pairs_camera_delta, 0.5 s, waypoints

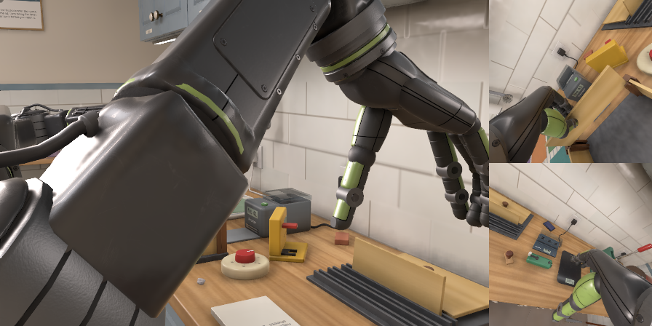R 140 42 413, 0 99 17, 98 -4 20, 96, tips 15 -12 123, 21 106 124, 4 106 125, -13 107 122, -28 104 102. L -111 52 1205, 0 90 44, -95 13 -27, 0, tips 15 -39 124, 21 -54 126, 4 -53 125, -13 -51 121, -27 -52 108. Base. Camera 406, -1 -99 -17

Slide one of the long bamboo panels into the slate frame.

R: position x=+0 y=+0 z=+0 rotation rx=-0.2 ry=+0.1 rz=+0.0 | L: position x=-1 y=+5 z=+1 rotation rx=-0.1 ry=+0.0 rz=+0.0 thumb thumb_x=+2 thumb_y=-30 thumb_z=-15 index index_x=-2 index_y=+23 index_z=-11 middle middle_x=+1 middle_y=+6 middle_z=-3 ring ring_x=+1 ring_y=+5 ring_z=-2 | base forward=+0 left=+0 turn_left=+0.0
